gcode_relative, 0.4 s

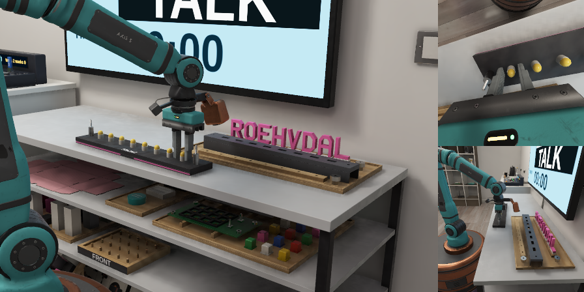R 482 65 37, 0 0 -100, -44 90 0, 29. Base. Camera 14 -1197 416, 40 88 -25, 91 -41 3

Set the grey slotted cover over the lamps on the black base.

G91 G1 X1.1 Y-0.4 Z20.6 A0.1 B0.1 C-0.5 S29.5
